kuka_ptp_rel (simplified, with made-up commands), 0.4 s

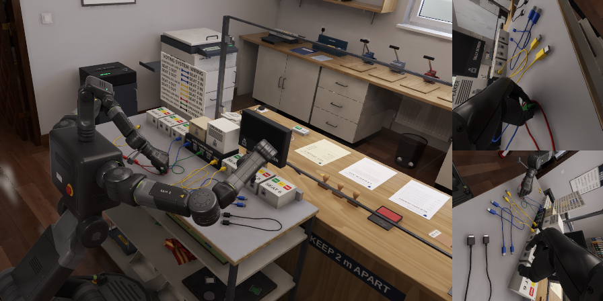R joints 103 69 -76 76 122 -87 -83, 502 -401 1072, 34 0 -94, 0 100 0, 21, tips 15 22 124, 15 72 125, 7 44 75, -10 40 66, -21 39 59. L joints 104 41 -116 132 35 -55 43, 421 83 875, 38 21 -90, -48 88 0, 2, tips 13 -35 124, 16 -58 125, 7 -45 65, -10 -42 58, -22 -41 53. Torso joints 250. Base. Camera -513 -1277 1941, 62 62 -49, 74 -67 9

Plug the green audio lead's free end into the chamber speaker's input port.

R: PTP_REL {A1 -0.13, A2 0.02, A3 -0.05, A4 0.03, A5 0.01, A6 0.11, A7 -0.07}
R: GRIP(20.6)
L: PTP_REL {A1 -3.48, A2 -6.50, A3 -3.43, A4 3.57, A5 -16.11, A6 -16.37, A7 3.63}
L: GRIP(0.0)
L: SET_middle({middle_x 0.0, middle_y 1.0, middle_z 0.8})
L: SET_ring({ring_x -0.4, ring_y 0.4, ring_z 1.1})
SET_torso({t1 0.8})
SET_base({forward -0.3, left -0.1, turn_left 0.00})
